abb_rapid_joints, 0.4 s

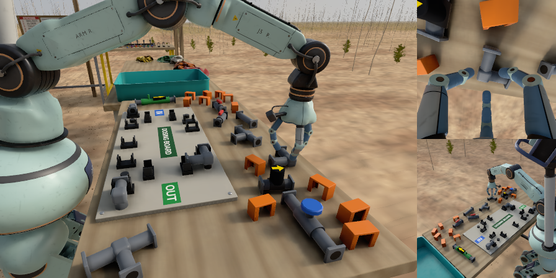R joints 30 55 52 7 67 -90, 560 -320 872, -1 4 -100, 53 85 3, 52, tips 0 -34 147, 29 17 147, -30 17 146. Torso joints 251. Base. Camera 67 -740 1197, 44 79 -43, 87 -49 -1
MoveAbsJ [29.5,54.9,51.8,6.6,67.2,-89.8], vmax, fine, tool0;
g_MoveTo 52.2;
Set_thumb [0.0,-33.8,146.7];
Set_index [29.2,17.4,146.6];
Set_middle [-29.7,17.5,146.4];
Set_torso [251.1];
Set_base [0.0,0.0,0.0];

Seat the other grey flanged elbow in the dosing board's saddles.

MoveAbsJ [29.4,57.1,52.2,6.7,64.6,-89.9], vmax, fine, tool0;
g_MoveTo 37.5;
Set_thumb [0.0,-25.4,146.7];
Set_index [22.9,13.0,146.6];
Set_middle [-23.4,13.7,146.4];
